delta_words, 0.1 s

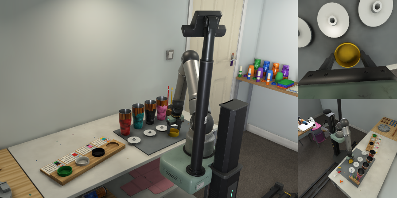R 191 949 1765, -7 99 12, 86 0 51, 75. Base. Camera 986, 1 38 93, 100 -2 0

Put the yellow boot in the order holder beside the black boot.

R left 1 up 6 near 1 close 6
